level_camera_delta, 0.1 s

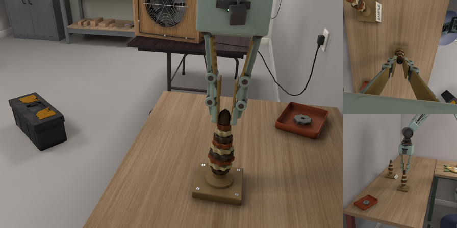R 107 305 551, 0 100 0, -96 0 27, 24. Base. Camera 1323, 0 49 87, 100 0 0

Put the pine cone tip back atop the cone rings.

R500501500500540500495 B500500500
